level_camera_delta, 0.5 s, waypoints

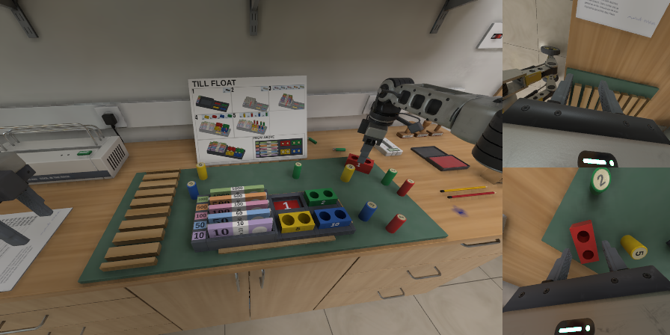R 380 363 496, 0 100 0, -54 0 -84, 57. L -399 289 183, 0 100 0, -12 0 99, 48. Base. Camera 435, 0 65 76, 100 0 0

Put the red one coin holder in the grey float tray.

R500525501500500500500 L500500500500500500500 B499500500
